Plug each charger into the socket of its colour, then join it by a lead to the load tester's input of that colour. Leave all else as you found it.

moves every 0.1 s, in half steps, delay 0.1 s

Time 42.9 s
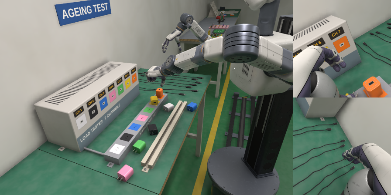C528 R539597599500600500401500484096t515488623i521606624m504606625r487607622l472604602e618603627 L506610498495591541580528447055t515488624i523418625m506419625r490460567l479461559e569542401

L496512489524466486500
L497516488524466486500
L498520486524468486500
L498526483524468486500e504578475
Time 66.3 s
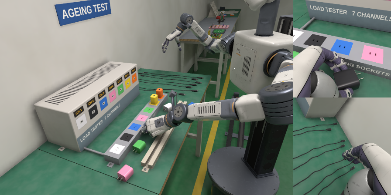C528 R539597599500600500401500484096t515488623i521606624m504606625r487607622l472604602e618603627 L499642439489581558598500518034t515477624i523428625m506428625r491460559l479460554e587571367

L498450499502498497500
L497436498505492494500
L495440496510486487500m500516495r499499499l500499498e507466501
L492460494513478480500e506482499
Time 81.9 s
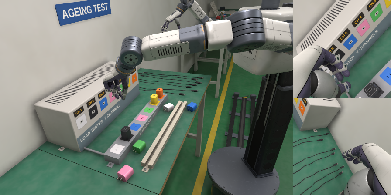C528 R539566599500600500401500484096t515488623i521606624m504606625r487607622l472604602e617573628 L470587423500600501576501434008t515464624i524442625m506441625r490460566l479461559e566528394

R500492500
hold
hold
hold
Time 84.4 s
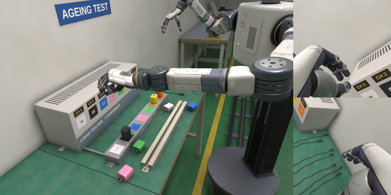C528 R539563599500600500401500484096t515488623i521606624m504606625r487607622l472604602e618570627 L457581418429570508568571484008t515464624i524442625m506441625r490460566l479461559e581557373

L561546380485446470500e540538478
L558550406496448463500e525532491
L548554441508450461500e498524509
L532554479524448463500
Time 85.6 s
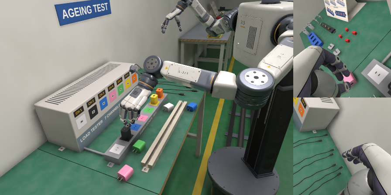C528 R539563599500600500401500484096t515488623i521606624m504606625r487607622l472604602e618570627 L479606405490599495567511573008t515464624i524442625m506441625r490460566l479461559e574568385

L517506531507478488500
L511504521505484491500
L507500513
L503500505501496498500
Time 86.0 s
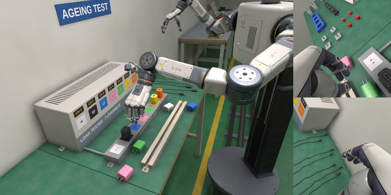C528 R539563599500600500401500484096t515488623i521606624m504606625r487607622l472604602e618570627 L483608411499600499554501584008t515464624i524442625m506441625r490460566l479461559e569567391

hold
hold
hold
L500526500t500511500i500490500m500490500
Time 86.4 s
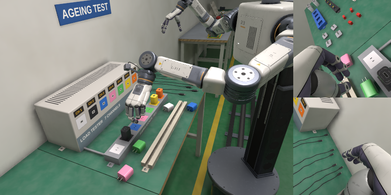C528 R539563599500600500401500484096t515488623i521606624m504606625r487607622l472604602e618570627 L483608412500600500553500585008t515464624i524442625m506441625r490460566l479461559e569568391

L500554500t500523500i500478500m500478500
L500582500t500525500i500476500m500476500
L498590499e507532511
L500584500
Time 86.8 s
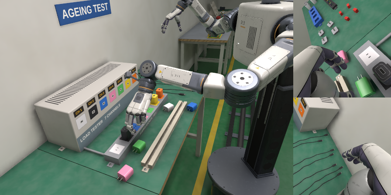C528 R539563599500600500401500484096t515488623i521606624m504606625r487607622l472604602e618570627 L483619412500600500553500585051t515486625i524420625m506420626r490460566l479461559e570572392

L500562500500500500500
L502536501
hold
L500502500
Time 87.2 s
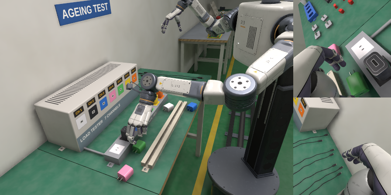C528 R539563599500600500401500484096t515488623i521606624m504606625r487607622l472604602e618570627 L483630412500600500553500585060t515491624i524416625m506416625r490460566l479461559e571576394

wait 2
L499516502
L498532503
L498544503
L499540502
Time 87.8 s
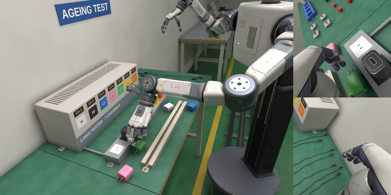C528 R539563599500600500401500484096t515488623i521606624m504606625r487607622l472604602e618570627 L483633413500600500553500585060t515491624i524416625m506416625r490460566l479461559e571578395

L502532501
L500524500
L500512500500500503500
hold
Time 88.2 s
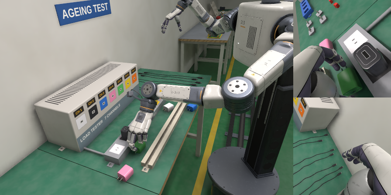C528 R539563599500600500401500484096t515488623i521606624m504606625r487607622l472604602e618570627 L483639413500600500553500585060t515491624i524416625m506416625r490460566l479461559e571580397

hold
L500500500
hold
Lt500494500i500505500m500505500
hold
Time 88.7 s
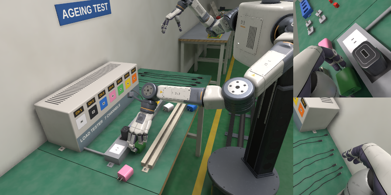C528 R539563599500600500401500484096t515488623i521606624m504606625r487607622l472604602e618570627 L483640413499600500553501585060t515491624i524416625m506416625r490460566l479461559e572581397

Li500505500m500505500
Lt500496500i500505500m500505500
Lt500496500i500505500m500505500
Lt500496500i500505500m500505500
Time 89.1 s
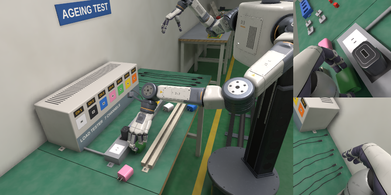C528 R539563599500600500401500484096t515488623i521606624m504606625r487607622l472604602e618570627 L483640413499600500553500585047t515484625i524423625m506422625r490460566l479461559e571581397

Lt500496500i500505500m500505500
Lt500497500i499501500m500501500
Lt500490499i499503500m500504499r500500498l500500499
Lt501483497i499506499m500506498r500500497l501500497
Lt501482496i499508498m500508497
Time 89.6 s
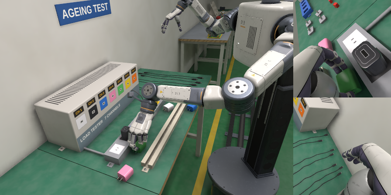C528 R539563599500600500401500484096t515488623i521606624m504606625r487607622l472604602e618570627 L483640413499600500553500585042t515483625i524425626m506425626r490460565l479461559e571581397

Lt501481496i499510498m500510497r500500497
Lr500500497l500500498
Ll500500498
Lr500500497l500500498
Lr499500497l500499498
L500490500
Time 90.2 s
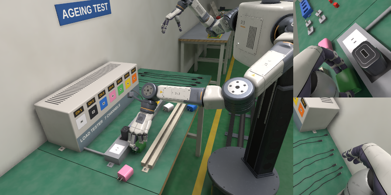C528 R539563599500600500401500484096t515488623i521606624m504606625r487607622l472604602e618570627 L483640413499600500553500585041t515481624i523426625m506425625r491460560l479461554e571581397

L500474500r500499498l500499498
L501452506
L502434517e489472491
L505436545500498500500r500499499l500499499e482474506
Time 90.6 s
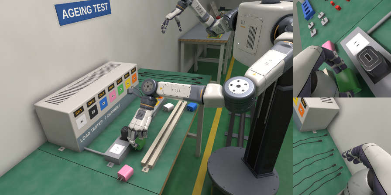C528 R539563599500600500401500484096t515488623i521606624m504606625r487607622l472604602e618570627 L483634413499600500553500585041t515481624i523426625m506425625r490459558l479460552e571579396

L512456578501494498500e477488530
L517480605500494497500e475502551
L520486614498494499500r499499499l500499499e475506561
L520488614498494499500e475504567
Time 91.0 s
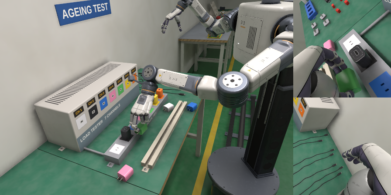C528 R539563599500600500401500484096t515488623i521606624m504606625r487607622l472604602e618570627 L486626429500600500550500587041t515481624i523426625m506425625r490458557l478459552e567577401

L520488614500494500500e475502571
L519488612501494498500e476500576
L518488613501494498500e479500582
L518488613500494500500e481498586
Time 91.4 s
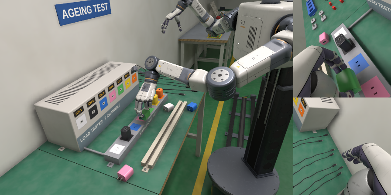C528 R539563599500600500401500484096t515488623i521606624m504606625r487607622l472604602e618570627 L490624451500600500546500589041t515481624i523426625m506425625r490458556l478458551e563577414

L520488614500494500500e481486586
L518496600500494500500e481472576
L514516580e485470562
L509534547e490478538
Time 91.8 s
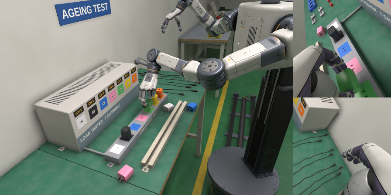C528 R539563599500600500401500484096t515488623i521606624m504606625r487607622l472604602e618570627 L493622472500600500543500590041t515481624i523426625m506426625r490458556l478458551e559575430

L504542521501498498500e496488522
L499536504e498492509
L500528500e499496504
L501518498e499500502
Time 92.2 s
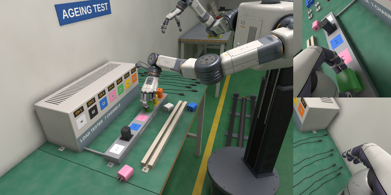C528 R539563599500600500401500484096t515488623i521606624m504606625r487607622l472604602e618570627 L494630476500600500542500591041t515481624i523426625m506426625r490458556l478458551e558572436

Le498498499
hold
L500502500500500500500
hold
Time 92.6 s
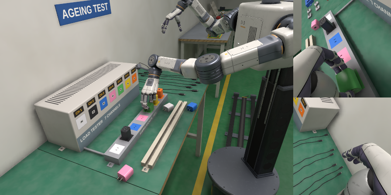C528 R539563599500600500401500484096t515488623i521606624m504606625r487607622l472604602e618570627 L494631476500600500542500591041t515482624i523426625m506426625r490458556l478458551e557571436

Lt501486498i500507499m499507498r500499500
Lt500495500i500502500m500503500
Lt500501500i500499500m500499500r500501500
Lt500503500i500497500m500497500r500501500
Lt500504500i500495500m500495500
L498502499t500509500i500490500m500490500r500501504l501502502
Lt500507500i500493500m500493500l500501503
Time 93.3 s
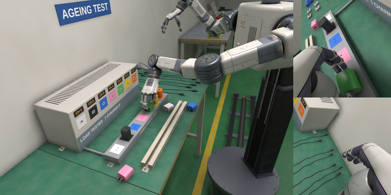C528 R539563599500600500401500484096t515488623i521606624m504606625r487607622l472604602e618570627 L494631476500600500542500591047t515485625i524423625m506423625r490458556l478458551e557571436

L500500500t500504500r500501508l500501504
Ll500501503
Ll501503504
Lr500500502l501502503
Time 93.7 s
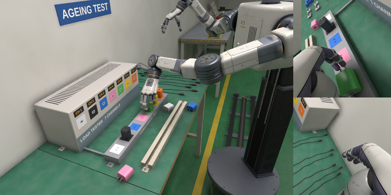C528 R539563599500600500401500484096t515488623i521606624m504606625r487607622l472604602e618570627 L494631476500600500542500591060t515491625i524416625m506416625r490460563l478459555e557571436

Ll501501504
Lr500500501l500500502
hold
Ll500499501
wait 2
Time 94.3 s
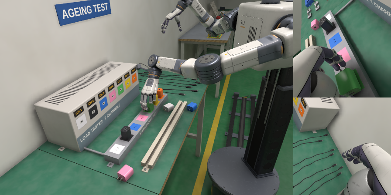C528 R539563599500600500401500484096t515488623i521606624m504606625r487607622l472604602e618570627 L494631476500600500542500591060t515491625i524416625m506416625r490460566l478461559e557571436

L500472500t500499500i500501500m500501500
L500446500500502500500t501493500i500504500m500504500r500500499l500500499
L500440500496514499500t501498500i500501500m500501500r500500501
L500456503490526497500t501491499i500505500m500505499r500500499l500500498
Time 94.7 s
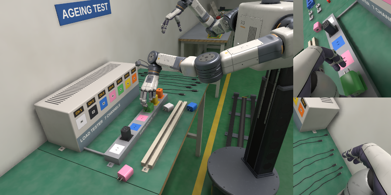C528 R539563599500600500401500484096t515488623i521606624m504606625r487607622l472604602e618570627 L494625476500600500543500590055t515488625i524418625m506418625r490460565l478461559e557569435

L499476504488536496500t500501500i500501500m500501500r500500501l501500500
L499490504487540495500
L499500502487540495500i500499500
L500500503487540495500i500499500m500499500l500500501e498486483
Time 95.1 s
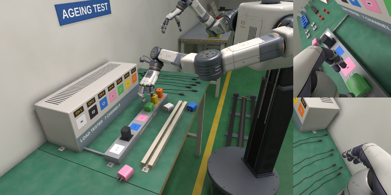C528 R539563599500600500401500484096t515488623i521606624m504606625r487607622l472604602e618570627 L494621476502600491563506577052t515487625i524420625m506419625r490460566l479461559e556566432

L500498503488540496500
L500498503488540496500
L502500501487540495500
L500500503487540495500
